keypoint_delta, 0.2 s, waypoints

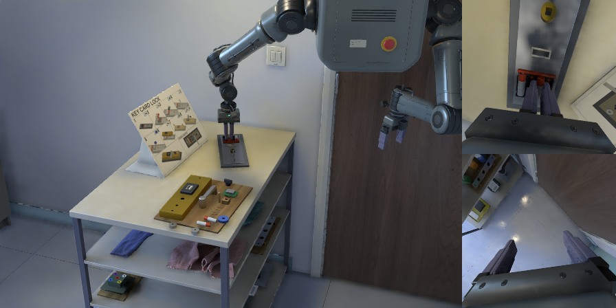R 634 933 2048, -6 99 10, 82 -1 57, 94. L -15 1003 2279, 1 100 -1, -100 0 -7, 12. Base. Camera 1040, 0 43 90, 100 1 0

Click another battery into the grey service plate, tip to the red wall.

R500500500 L500501500493499500507499500 B500500500
